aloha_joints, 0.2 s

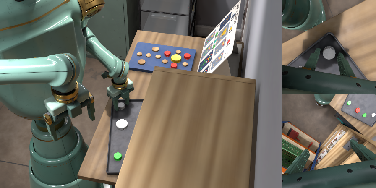R joints 123 20 -108 82 -95 106 -157, 482 -93 478, 0 0 -100, 0 100 0, 110. L joints -42 5 9 126 40 -99 27, 120 296 22, 0 -1 -100, -2 100 -1, 47. Torso joints 458. Base. Camera 1225 -389 1348, -58 42 -70, 61 79 -3
[-0.732, 0.083, 0.151, 2.203, 0.704, -1.729, 0.473, 0.43, 2.142, 0.346, -1.884, 1.429, -1.655, 1.856, -2.735, 1.00, 0.458, 0.000, 0.000, 0.000]

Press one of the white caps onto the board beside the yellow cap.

[-0.730, 0.084, 0.151, 2.202, 0.704, -1.729, 0.473, 0.06, 2.142, 0.346, -1.884, 1.429, -1.655, 1.856, -2.735, 1.00, 0.458, 0.000, 0.000, 0.000]
